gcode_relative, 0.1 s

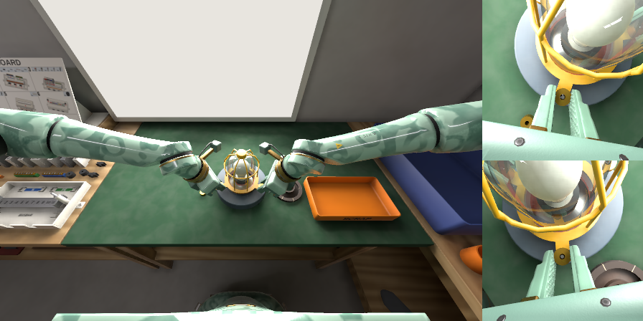R 449 -72 69, 20 38 -90, 90 -43 2, 20. L 455 71 69, 25 -36 -90, -82 -57 0, 19. Base. Head 0 49. Camera 162 0 526, 66 0 -75, 0 -100 0

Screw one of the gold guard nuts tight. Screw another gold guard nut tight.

T1 G91 G1 X-0.3 Y0.4 Z0.5 A0.1 B0.0 C-8.7 S0.0
T2 G91 G1 X0.8 Y0.2 Z0.0 A0.2 B0.1 C-8.7 S0.0
